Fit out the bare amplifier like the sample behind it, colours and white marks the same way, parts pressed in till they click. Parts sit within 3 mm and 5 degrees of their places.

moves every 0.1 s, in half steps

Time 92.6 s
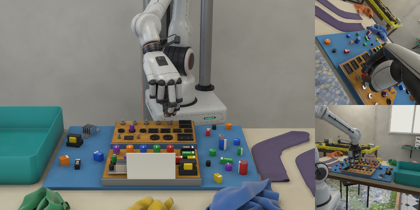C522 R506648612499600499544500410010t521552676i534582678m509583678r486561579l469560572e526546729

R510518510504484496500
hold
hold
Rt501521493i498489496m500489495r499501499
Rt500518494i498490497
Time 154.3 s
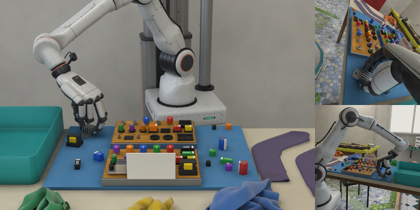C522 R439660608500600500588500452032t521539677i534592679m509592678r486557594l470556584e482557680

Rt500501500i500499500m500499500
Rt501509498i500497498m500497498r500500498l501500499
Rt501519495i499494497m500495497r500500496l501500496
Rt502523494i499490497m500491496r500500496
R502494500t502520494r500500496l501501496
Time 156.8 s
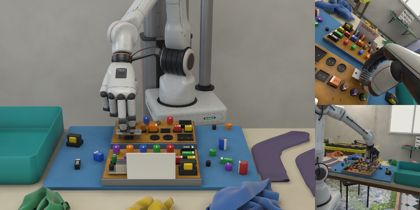C522 R474650585500600499497499400029t522541676i534591678m510592677r485560580l469560572e514544703

R500522502
R500514502
R500510502
R500506502
hold
hold
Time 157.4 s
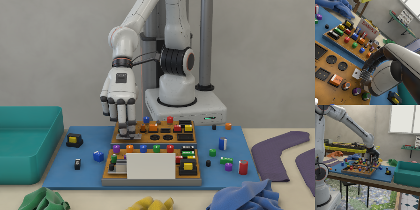C522 R474653585500600498496498400030t522541676i534591678m509592678r485560580l469560572e513544702

Rt501510498i499495499m499495499
Rt500499500i500499500m500499500
R500498500i500501500m500501500
Rt500498500i500502500m500502500
Rt500499500i500502500m500502500
R500494502t500498500i500503500m500503500
R498472500t500497500
R494450492500506500500t500498500i500503500m500503500r500499502l500499502
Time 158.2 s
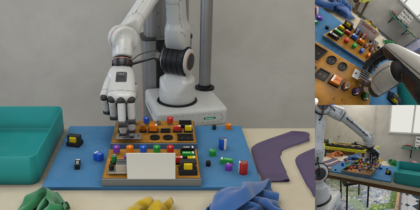C522 R473651585500600498496498400037t521537676i534595678m509596678r485560580l469560572e514544703

R477456473502520500500r501496505l500500505
R460478453502534500500t500499500i500502500r500498508l501498505
R454492443500538500500l501497508
R454496445500538500500r500500504
R452500444500540502500r500500503l500500504
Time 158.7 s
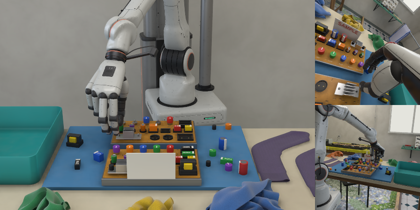C522 R463645574501600499467500405041t521536676i534598678m509597678r486557588l469556581e511545695

R452506444500540502500r500500503l501500503
R456520447500538502500r500500503
R460534453500534504500r500500503
R477540471500520504500r500500503
R490536488498510504500
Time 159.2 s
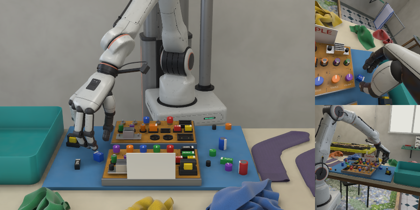C522 R453651561501600501440502420041t521536676i534598678m509597678r486557593l470556584e505550679

R498520498l500499501
R502506502
hold
hold
R500502502t500501501i500496500m500497500
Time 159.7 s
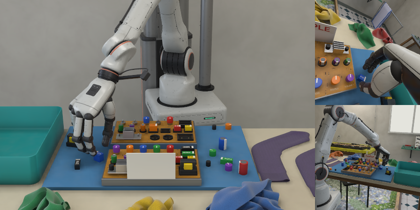C522 R452654560500600500438500421041t521536676i534598678m509597678r486557594l469555585e505550678

R500506504t500503501i500494500m500495500
R500516504t500504500i500494500m500495500
R500520502t500505500m500496500
R500518500t500506499i500497499m500498499r500500499l501501499
R500512502t500501500i500499500m500499500r500500499l501500500
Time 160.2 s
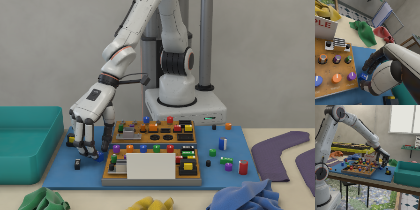C522 R452658560500600500438500421029t521541677i534591678m509591678r486557594l470555585e504551677

Rt500503499i500498499m500498499l501500499
R500500502t501509498i499495499m499495499r500500497l500500497
Rt500502500i500499500m500499500r500500501l500501500
Rt501507498i499497499m500497499r500500498l500501498
R502498502t499495501i500504501m500503501r500500502l500500502
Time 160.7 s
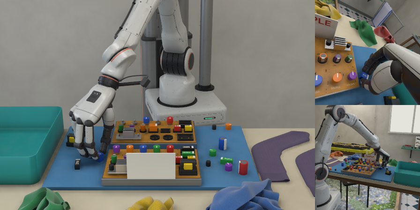C522 R452659560500600500438500421020t522547675i533588677m509588677r486557593l470556583e504551677

hold
Rt499494502
Rt500498501i501500500m500500501
R500500502t500504500i500495500m500495500
R500502502t500506500i500495500
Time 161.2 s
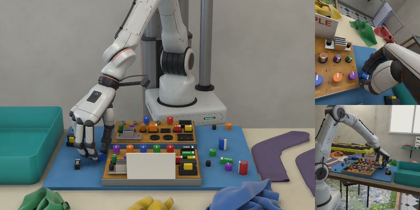C522 R452660561500600500438500421022t521545677i534588678m509588678r486557594l469556585e504551677

Ri500495500m500494500
Rt500504500i500495500m500495500
Rt500499500i500498500m501500500
Rt501509498i499496499m500497498r500500499l501500499
Rt502521493i498492496m499492495r500500496l501500496
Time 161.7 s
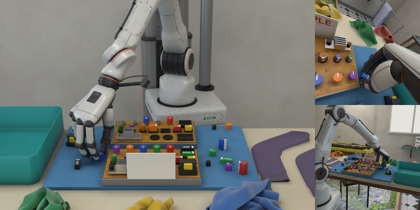C522 R452660561500600500438500421016t521548677i533584678m509585678r486557593l470556584e504551677

Rt503531489i498487495m499486494
R502478502500502500500t503530489i498486495m499486494r500500496l501501496
R506450504500506500500i498485495r500500496l501501496
R518434513500522500500r500500496
R531436525500542500500r500501496l500501497
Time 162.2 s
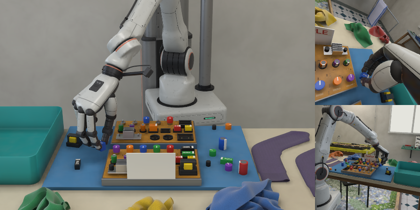C522 R455650562500600500429500430013t521550676i534584678m509584677r486557586l470557578e507549680

R541446531502556500500r500501496l500501497
R543464533502562500500
R545480533502564500500r499501496l500501497
R545490535504564500500
R547496534504564500500
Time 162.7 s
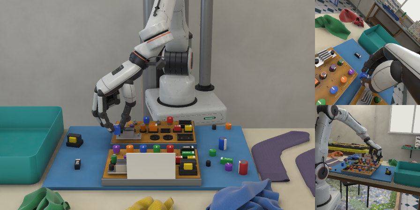C522 R467642572500600498401500483013t521550676i534584678m509584677r486558581l469559574e513548682

R547500532504564500500r500502498l500501498
R545502535506564500500
R547502534506564498500
R547500534504562498500r499502499
R547500534504566498500
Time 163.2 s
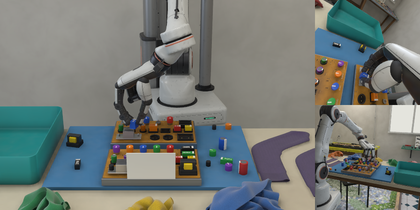C522 R480642581499600499410500543013t521550676i534584678m509584677r486561579l469560572e516552673

R545502535504564498500
R545504535504564498500
R545502535504564498500
R545500535502566496500
R545502537502566496500
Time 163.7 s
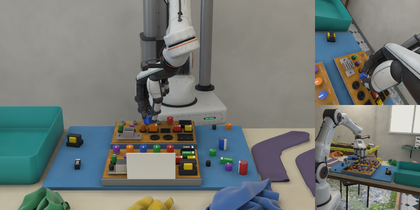C522 R493642590499600499452501588013t521550676i534584678m509584677r485561579l469560572e517556665

R543504537502564498500
R541514533504560498500
R541524533504558496500
R531534525502544496500
R517536515500524498500
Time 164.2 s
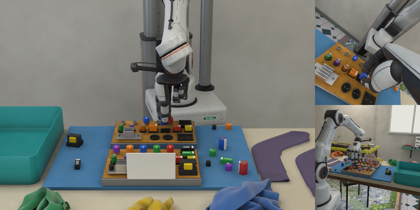C522 R503648597499600500500500600013t521550676i534584678m509584677r485561579l469560572e515557664

R506526508500510498500
R502510504
hold
hold
R498506502502500498500
